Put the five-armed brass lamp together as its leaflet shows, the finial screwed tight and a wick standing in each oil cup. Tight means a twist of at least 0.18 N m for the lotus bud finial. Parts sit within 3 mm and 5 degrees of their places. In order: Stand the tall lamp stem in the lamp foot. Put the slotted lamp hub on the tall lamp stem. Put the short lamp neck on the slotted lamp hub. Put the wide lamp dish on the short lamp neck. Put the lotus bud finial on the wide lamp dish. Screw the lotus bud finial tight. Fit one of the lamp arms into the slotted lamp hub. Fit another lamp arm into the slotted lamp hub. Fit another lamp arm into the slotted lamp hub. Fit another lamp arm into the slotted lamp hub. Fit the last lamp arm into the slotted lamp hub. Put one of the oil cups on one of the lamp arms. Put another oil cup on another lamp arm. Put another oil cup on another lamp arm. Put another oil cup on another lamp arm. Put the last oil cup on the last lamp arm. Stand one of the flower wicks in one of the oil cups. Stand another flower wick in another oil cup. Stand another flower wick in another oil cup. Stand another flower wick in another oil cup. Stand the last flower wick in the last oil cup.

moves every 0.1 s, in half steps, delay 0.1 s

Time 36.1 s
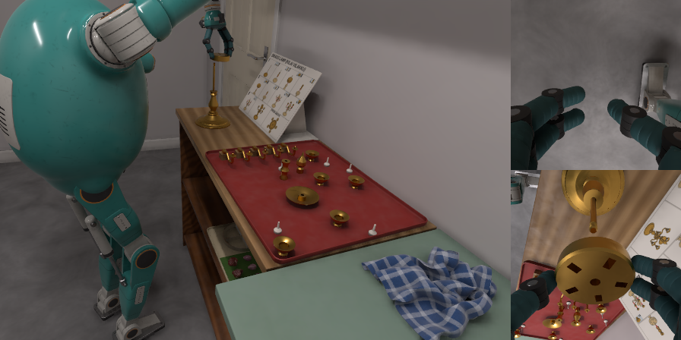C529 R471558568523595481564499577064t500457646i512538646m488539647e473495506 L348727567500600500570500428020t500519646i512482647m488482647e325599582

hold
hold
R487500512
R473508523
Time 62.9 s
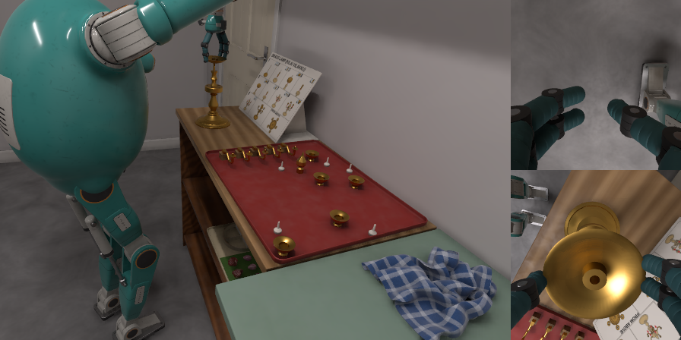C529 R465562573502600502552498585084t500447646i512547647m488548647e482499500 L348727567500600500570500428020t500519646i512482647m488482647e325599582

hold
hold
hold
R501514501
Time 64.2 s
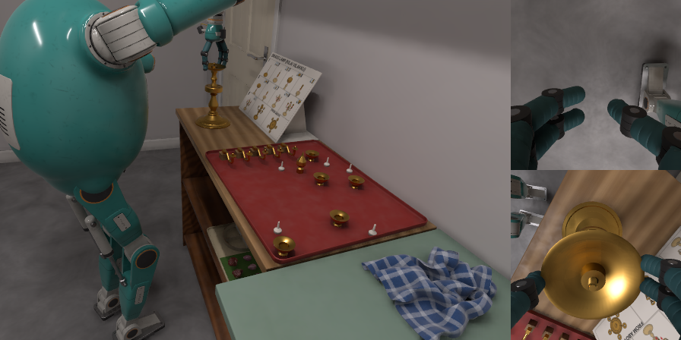C529 R465569573502600502552498585083t500447645i512546647m488547647e483502500 L348727567500600500570500428020t500519646i512482647m488482647e325599583

Rt500499500i500502500m500502500
R500500500t500498500i500503500m500503500
Rt500497500i500504500m500504500
R500500500t500493500i500509500m500509500
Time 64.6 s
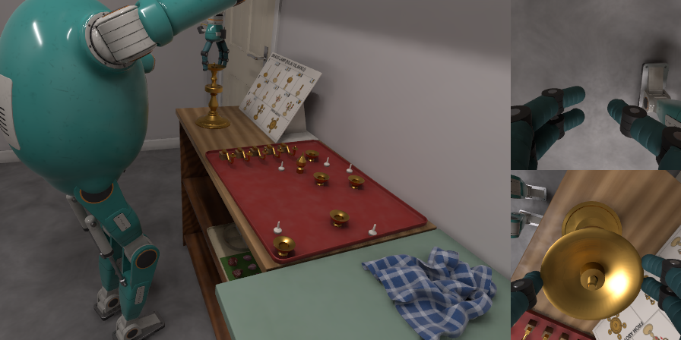C529 R465569573502600502552498585088t500444645i512549647m488550647e483502500 L348727567500600500570500428020t500519646i512482647m488482647e325599583

Rt500492500i500511500m500510500
Rt500496500
Rt500500501
Rt500502500
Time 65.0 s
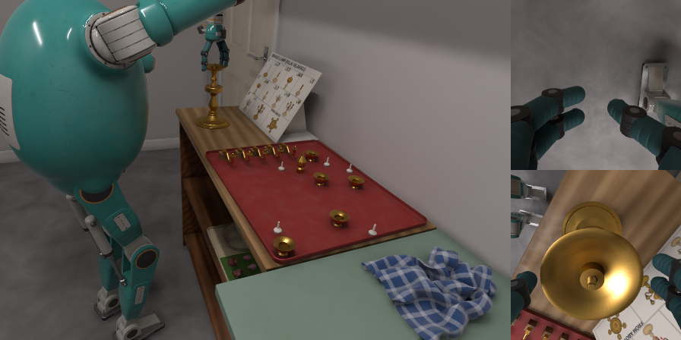C529 R465569573502600502552498585104t500439646i512560647m488560647e483502500 L348727567500600500570500428020t500519646i512482647m488482647e325599583

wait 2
R500488500
R500468500
R502454496i500500499
R506450489
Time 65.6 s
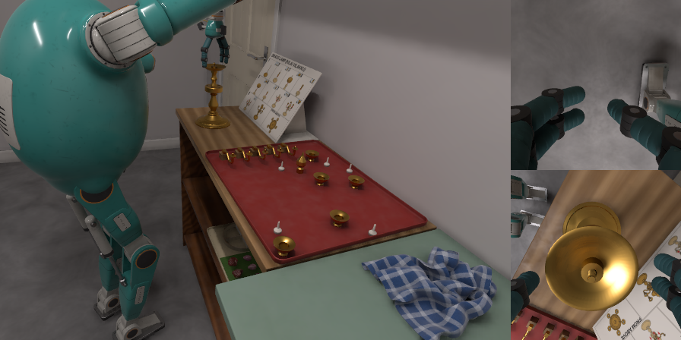C529 R465565573502600502552498585104t500439645i512560647m488560647e483501500 L348727567500600500570500428020t500519646i512482647m488482647e325599583

R520466472t500502500
R538498450t500506501i500497501m500497500e532488453
R554524432t500504500i500495500e545498434
R564536419499500501500i500496500m500496500e551506423
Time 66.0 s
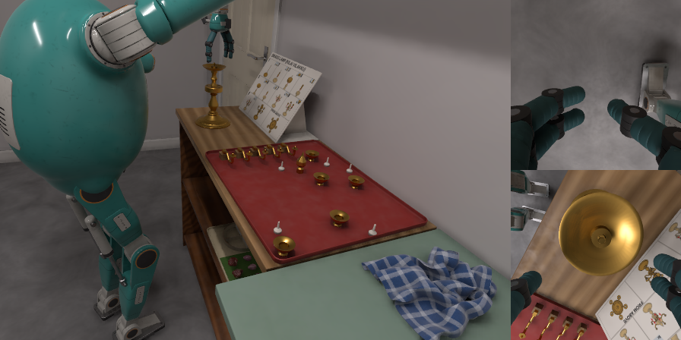C529 R471561565502600502552497585099t500443646i512558647m488559647e486497493 L348727567500600500570500428020t500519646i512482647m488482647e325599582

R570540414t500502500i500496500m500496500
R570542414i500497500m500496500
R568538412t500502500i500495500m500496500
R568540412t500503500m500496500e530514413
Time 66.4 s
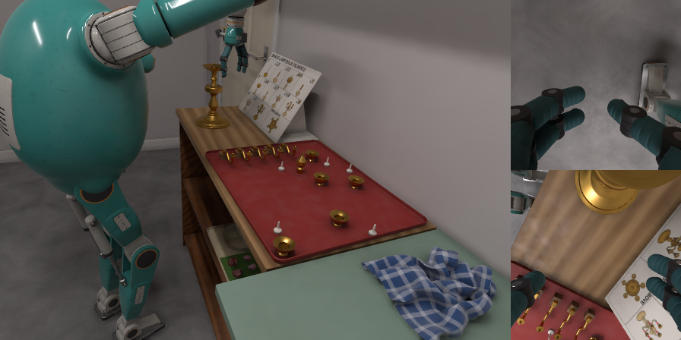C529 R486569546501600501552498585092t500445646i512553647m488554647e498500475 L348727567500600500570500428020t500519646i512482647m488482647e325599582

R571540412t500503500i500495500m500496500
R570538414499500499500t500503500m500496500
R568542412t500503500i500495500m500496500
R570540414t500503500m500496500
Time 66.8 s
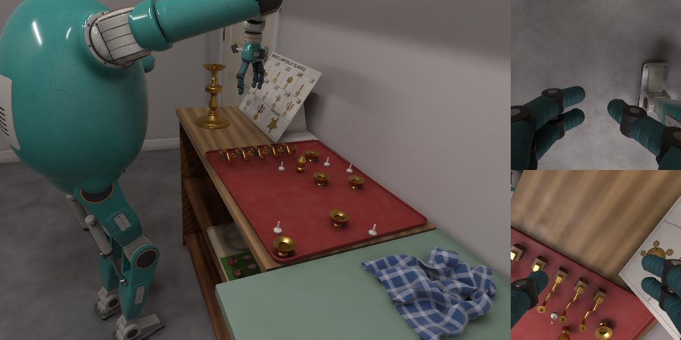C529 R502578527501600501552499585084t500448646i512548646m488549647e504504455 L348727567500600500570500428020t500519646i512482647m488482647e325599582

R570540414t500503500i500495500m500496500e503516425
R568540412t500503500i500496500m500496500e497512431
R568538412t500509500i500495500m500495500
R571536412t500504500i500496500m500495500
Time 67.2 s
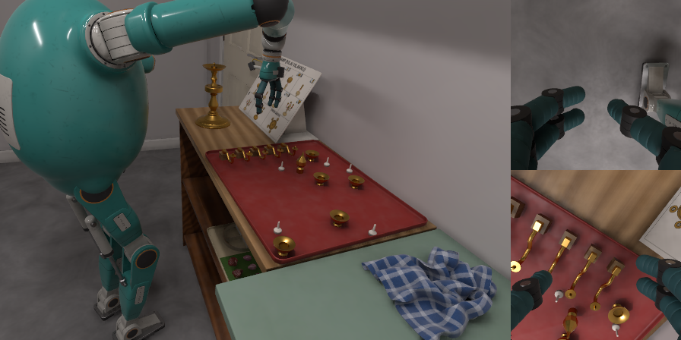C529 R517587507500600501552499585075t500452646i512543646m488545647e505508438 L348727567500600500570500428020t500519646i512482647m488482647e325599582

R570542411497502500500t500508500i500495500m500495500
R570540414t500504500i500496500m500495500
R568538415t500504500i500495500m500495500
R565536418t500505500m500495500e491510467
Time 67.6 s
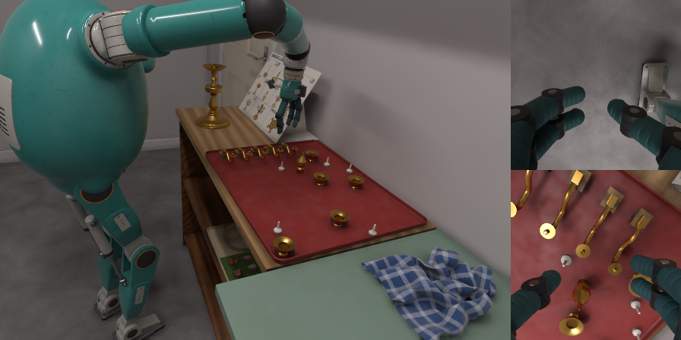C529 R533596488500600500553500585062t500460646i512538646m488539647e503513425 L348727567500600500570500428020t500519646i512482647m488482647e325599582

R555532430t500505500i500496500m500496500e493506479
R539522451
R520514472
R509504489
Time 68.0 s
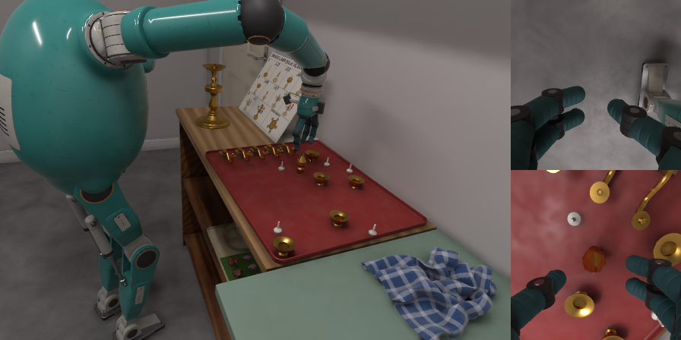C529 R543602474500600500553500585053t500464646i512534647m488535647e502515419 L348727567500600500570500428020t500519646i512482647m488482647e325599582

hold
hold
R500516500
R500536497
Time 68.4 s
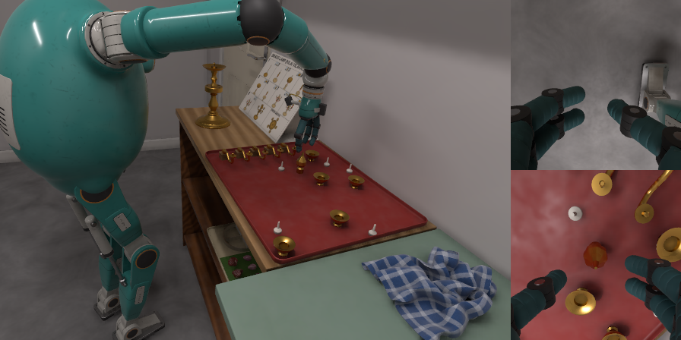C529 R544603474500600500553500585053t500465646i512534647m488535647e501515419 L348727567500600500570500428020t500519646i512482647m488482647e325599582

R500548497
R500548500
R500546500
R500538500
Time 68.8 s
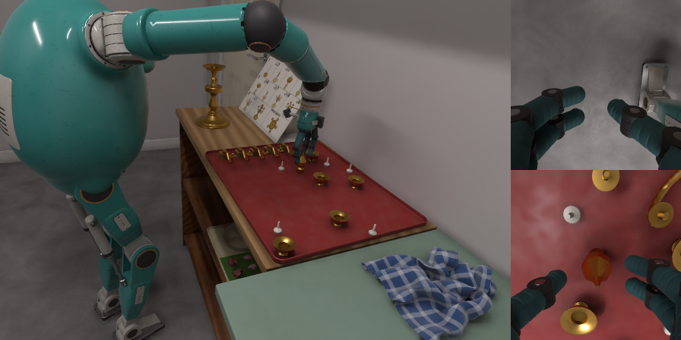C529 R544613473500600500553500585053t500465646i512534647m488535647e503519421 L348727567500600500570500428020t500519646i512482647m488482647e325599582

R500520500
R500506500
hold
Rt500505500i500496500m500495500
Rt500512500i500488500m500488500
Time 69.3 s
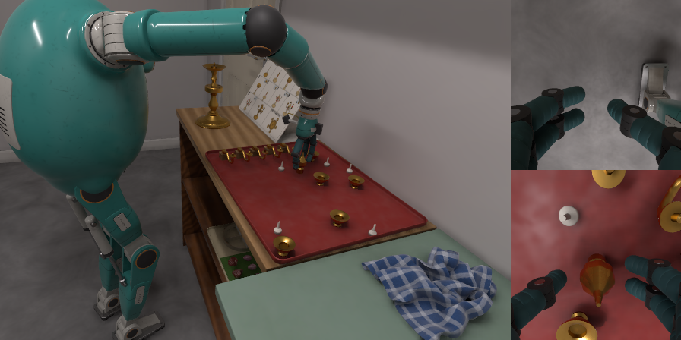C529 R544617473500600500553500585052t500465646i512534647m488535647e504521422 L348727567500600500570500428020t500519646i512482647m488482647e325599582

Rt500512500i500488500m500487500
Rt500513500i500488500m500487500
Rt500503500i500499500m500498500
Rt500506498i500496499m500495498
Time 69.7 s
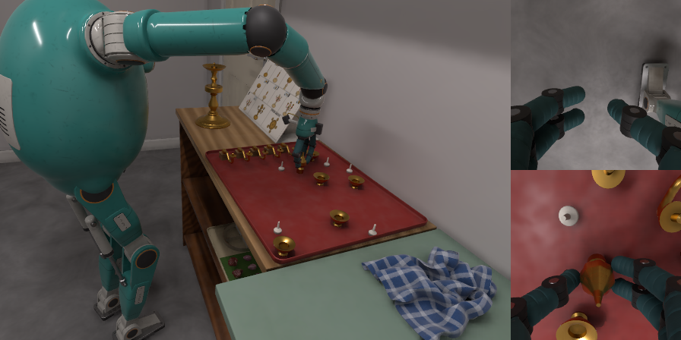C529 R544617473500600500553500585026t500478646i512521647m488521647e504521422 L348727567500600500570500428020t500519646i512482647m488482647e325599582

Rt500512495i500492497m500491496
Rt500518493i500487496m500486495
R500496500t500516494
R500484500t500516494i500488496m500486496
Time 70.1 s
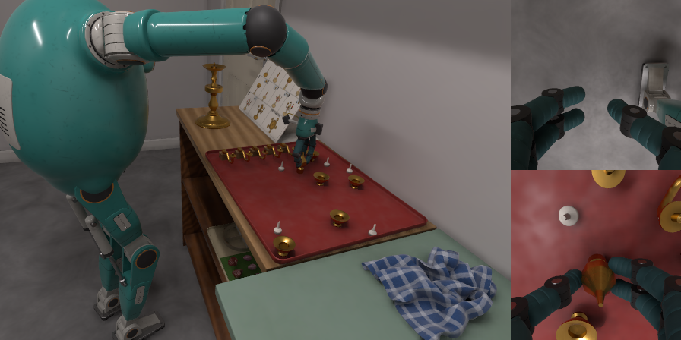C529 R544617473500600500553500585022t500481645i512519646m488520646e504521422 L348727567500600500570500428020t500519646i512482647m488482647e325599582

R500472500
R500468500
R499470499
R499482499
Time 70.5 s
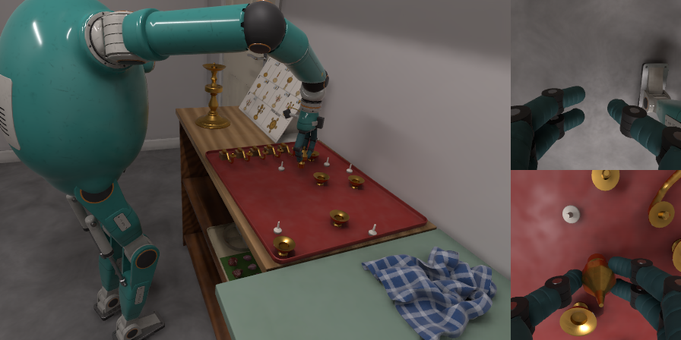C529 R544612473500600500553500585022t500481645i512519646m488520646e503519421 L348727567500600500570500428020t500519646i512482647m488482647e325599582

R500494500
hold
hold
R497478503500494500500
R493458510500484500500
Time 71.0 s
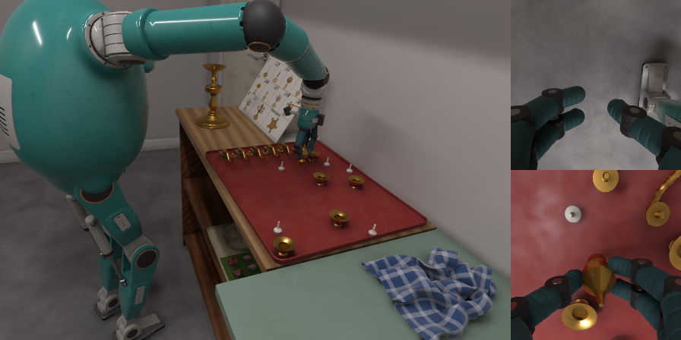C529 R544610473500600500552500585022t500481645i512519646m488520647e503518420 L348727567500600500570500428020t500519646i512482647m488482647e325599582

R478452526500468500500e496478501
R462456547500452500500
R448456567500438500500
R438454576500428500500
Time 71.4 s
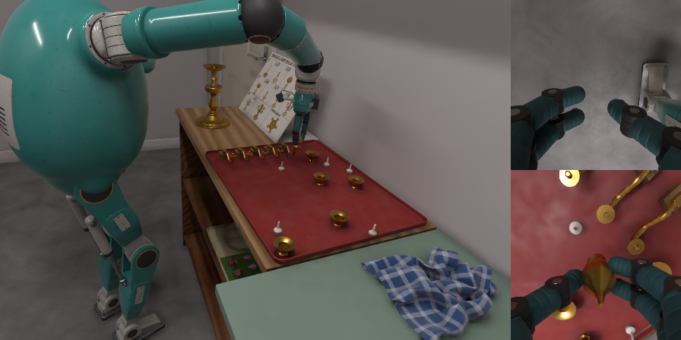C529 R538600481500600500525500597022t500481645i512519646m488520646e502515420 L348727567500600500570500428020t500519646i512482647m488482647e325599582

R435454582501424499500
R436454581501424499500e508482543
R436454581500424500500
R436454581500426500500
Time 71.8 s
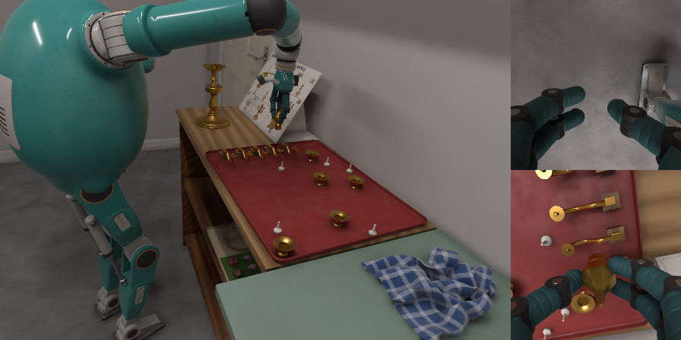C529 R523589499500600501468499595022t500481645i512519646m488520646e503512427 L348727567500600500570500428020t500519646i512482647m488482647e325599582

R433456581501426501500
R433454581501424501500
R436454581500424500500e501480571
R436454581500426500500e498480576
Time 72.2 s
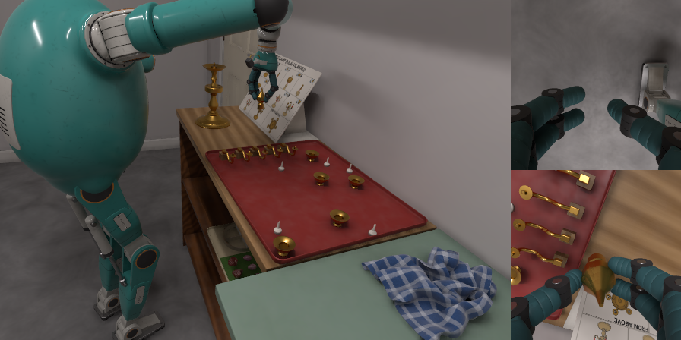C529 R509579517499600501421499561022t500481645i512519646m488520647e505509440 L348727567500600500570500428020t500519646i512482647m488482647e325599582

R436452581501426501500e496484576
R436454581501424501500e490488579
R436452581503424500500e484488582
R436454581501424501500e478488584
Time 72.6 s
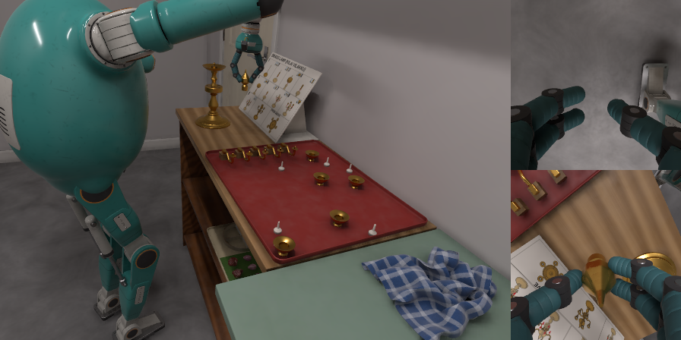C529 R495569535498600500400498508022t500481645i512519646m488520647e504505458 L348727567500600500570500428020t500519646i512482647m488482647e325599582

R436458581500424500500e475492590
R436454581501424499500e468490588
R435454579501424499500e460490588
R435452579501424501500e451492588
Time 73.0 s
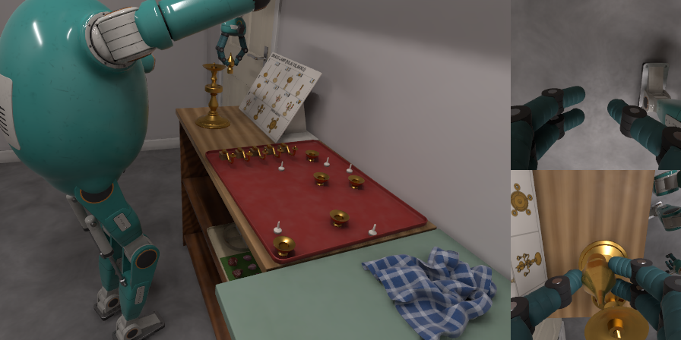C529 R480559553498600499413498451022t500481645i512519646m488520647e498503477 L348727567500600500570500428020t500519646i512482647m488482647e325599582

R436454578500426500500e444494587
R440460574501430499500e440494582
R452472563503440500500e446498565
R462486547503452500500e458502549
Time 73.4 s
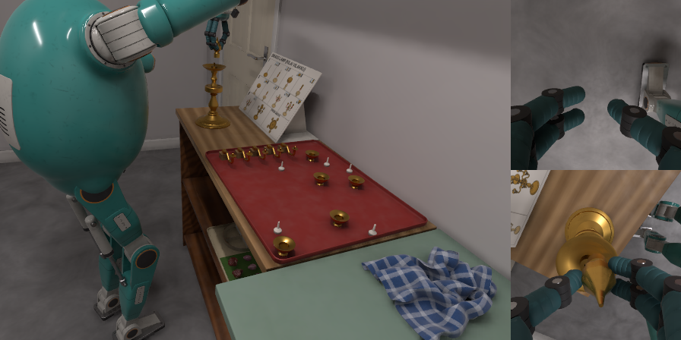C529 R467550569499600497451497413022t500481645i512519646m488520647e486501497 L348727567500600500570500428020t500519646i512482647m488482647e325599582

R478510526500468500500e478508529
R491528511500482500500e497514511
R498520504501492499500
R500504500
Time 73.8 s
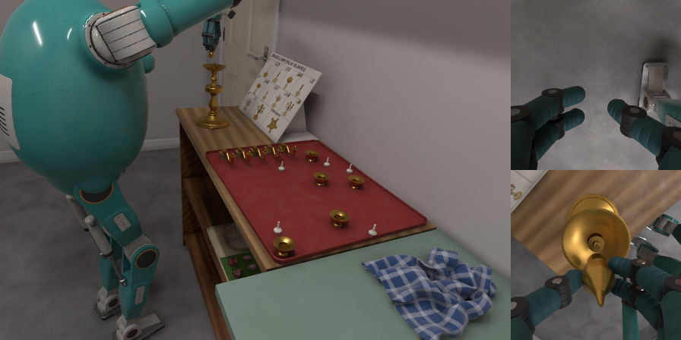C529 R463553575499600497471497404022t500481645i512519646m488520647e480503504 L348727567500600500570500428020t500519646i512482647m488482647e325599582

hold
hold
R511508495
R521516491
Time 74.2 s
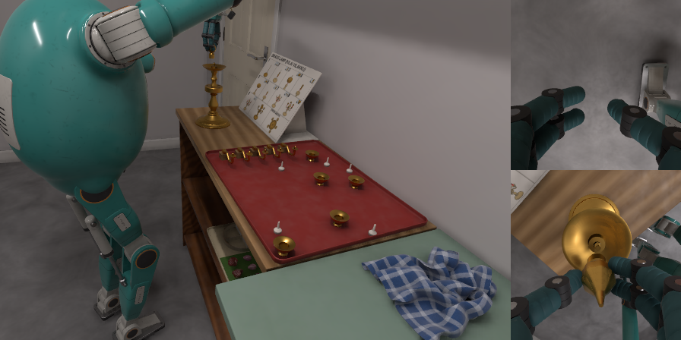C529 R463553574500600497471497404022t500481645i512519646m488520647e480504504 L348727567500600500570500428020t500519646i512482647m488482647e325599582

R517520492
R506520497
R500518500
R500514500
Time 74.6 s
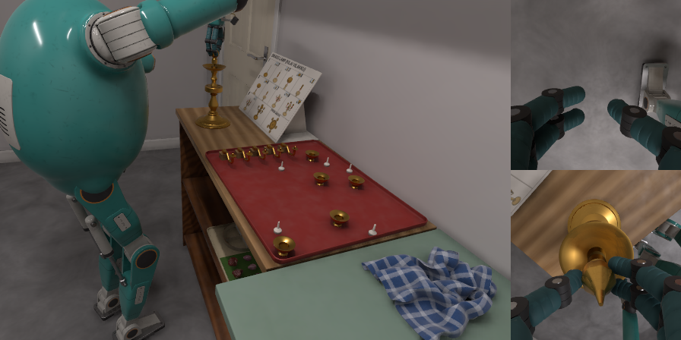C529 R466558573499600497471497404022t500481645i512519646m488520647e483506502 L348727567500600500570500428020t500519646i512482647m488482647e325599582

R500506500
hold
hold
R501502499499546501500t500519492i500485494m500482493
R503502497499592501500t500520491i500484494e502490493
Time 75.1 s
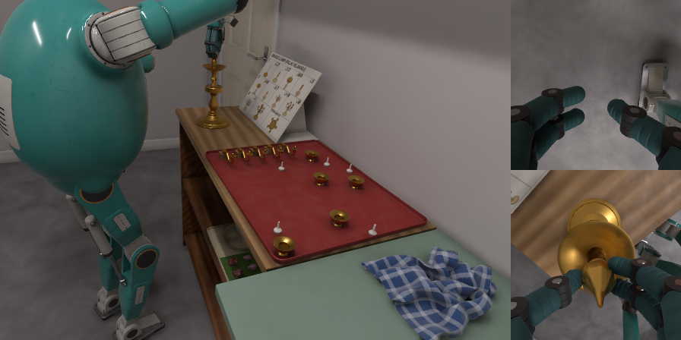C529 R465559573499600497471497404022t500481645i512519646m488520646e483507502 L348727567500600500570500428020t500519646i512482647m488482647e325599582

R503502497499608501500t500521491
R501502499499610501500m500482493e502484490
R501502499499610501500
R501500499499608501500e500482492
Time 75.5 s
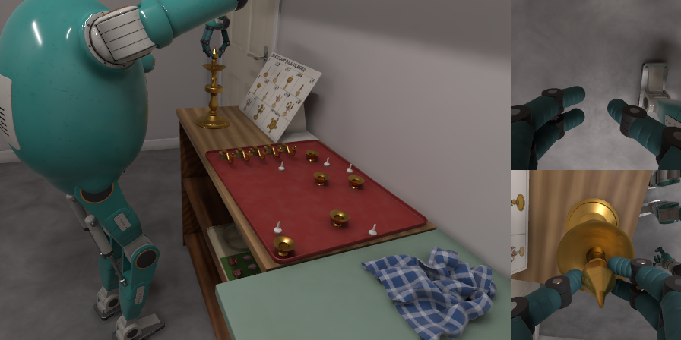C529 R466559573497600499413497450021t500481645i512519646m488520646e484504501 L348727567500600500570500428020t500519646i512482647m488482647e325599582

R500500500499610501500
R500502500499610501500e497480491
R500500500500608503500
R499500501500608503500e493478493
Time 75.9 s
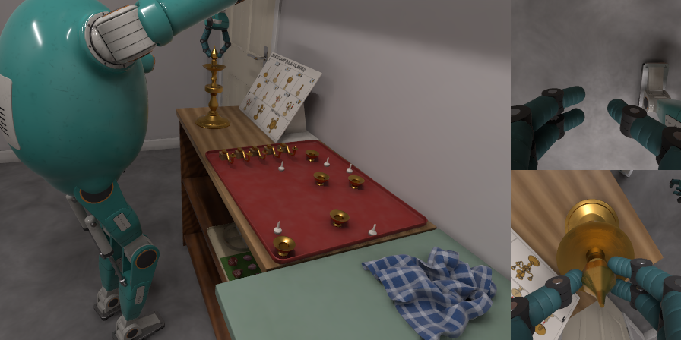C529 R466559572497600501405497531021t500481645i512519646m488520646e484500499 L348727567500600500570500428020t500519646i512482647m488482647e325599582

R499500501499608501500
R498502504499610501500e486476497
R498502504500610503500
R498500504500608503500e484476498
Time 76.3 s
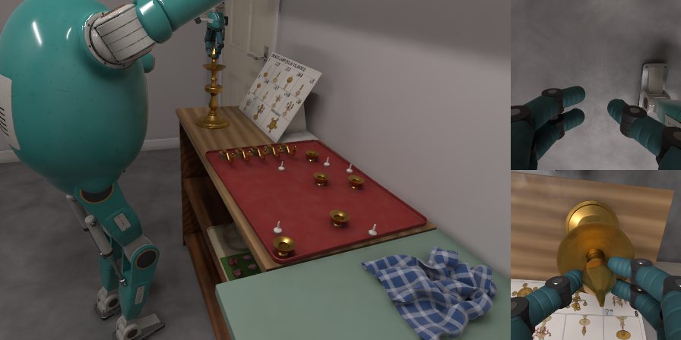C529 R465559572499600503459497591021t500481645i512519646m488520646e481495497 L348727567500600500570500428020t500519646i512482647m488482647e325599582

R498502504500608503500
R500502506499608501500e479478504
R500502506499608501500
R500502506500608500500e474478505
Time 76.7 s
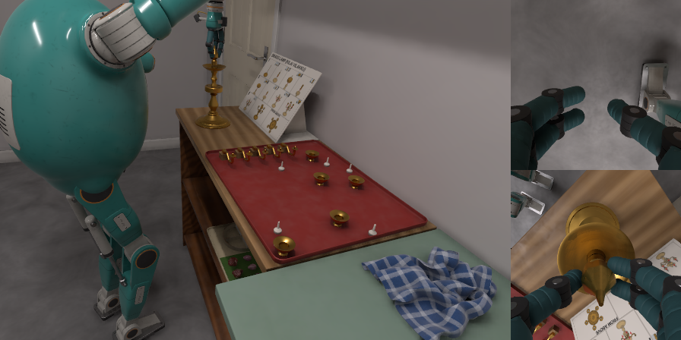C529 R465559572501600503539497592021t500481645i512518646m488519646e478490498 L348727567500600500570500428020t500519646i512482647m488482647e325599582

R501502504500610500500
R501502504499610501500e472480508
R501502504499608501500
R501502504500608500500
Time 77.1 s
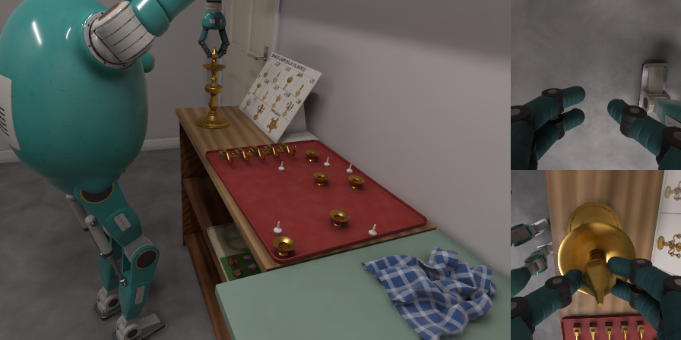C529 R465559572503600501594497533021t500481645i512518646m488519646e472486499 L348727567500600500570500428020t500519646i512482647m488482647e325599582

R501502504500608500500
R503502503499608501500e494504508
R503502503499608501500
R503502503499602501500
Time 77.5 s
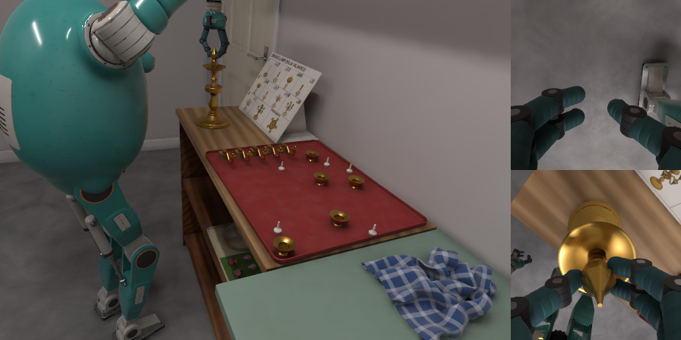C529 R465559573503600498588496453021t500481645i512518646m488519646e468484501 L348727567500600500570500428020t500519646i512482647m488482647e325599582

R501502501500564500500
hold
hold
hold
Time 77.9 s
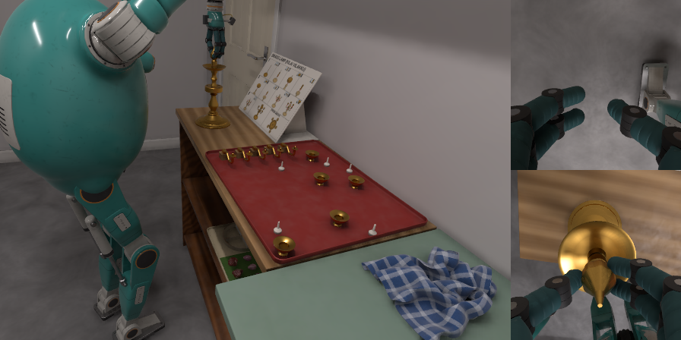C529 R465559573503600497556496417021t500481645i512518646m488519646e467484502 L348727567500600500570500428020t500519646i512482647m488482647e325599582

R500500500500500500500
hold
hold
hold
L501500501
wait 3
Rt500515495i500488496m500487496
Rt500504499i500497499m500496499
Rt500499500i500501500m500501500
Rt500498500i500502500m500502500
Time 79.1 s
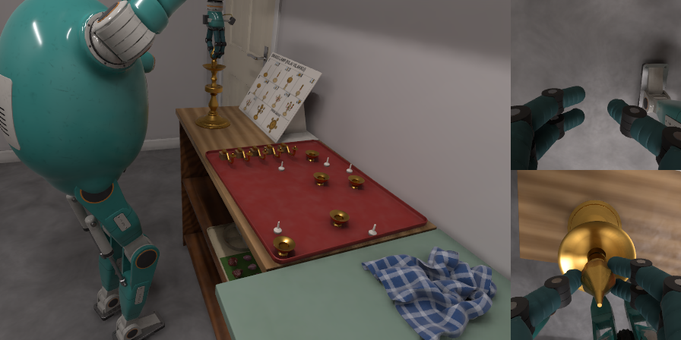C529 R465559573503600497556496417024t500479645i512519646m488520646e466484502 L348727567500600500570500428020t500519646i512482647m488482647e325599583

Rt500497500i500503500m500503500
Rt500496500i500504500m500504500
Rt500494500i500507500m500506500
Ri500505501m500504500
hold
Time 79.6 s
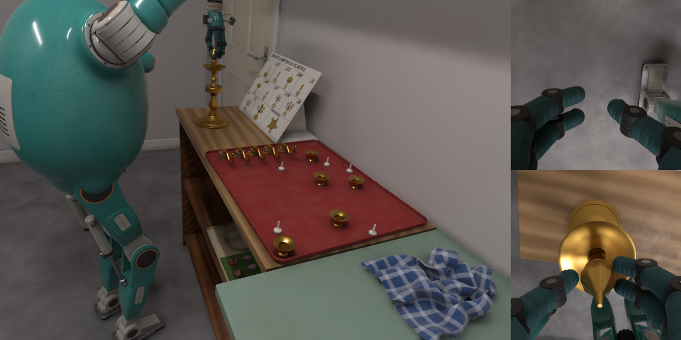C529 R465559573502600497556496417033t500475645i512524646m488525646e467484502 L348727567500600500570500428020t500519646i512482647m488482647e325599582

hold
R500500500500490500500
R500502500501450501500
R499504499501412501500
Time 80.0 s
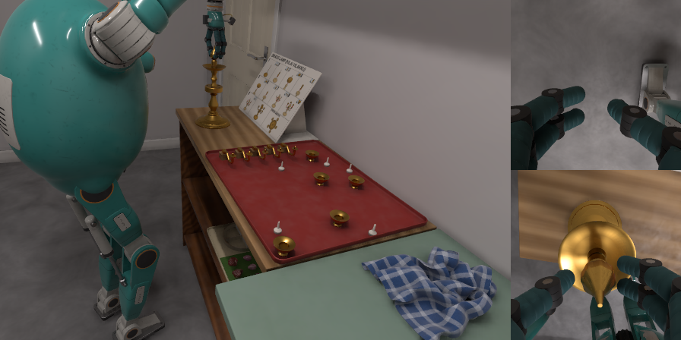C529 R465559573503600497558496419038t500472645i512527647m488527647e467484502 L348727567500600500570500428020t500519646i512482647m488482647e325599582

R499502499501396499500e521512493
R501500499501394499500
R500500497501392499500e523514492
R501502499501392499500
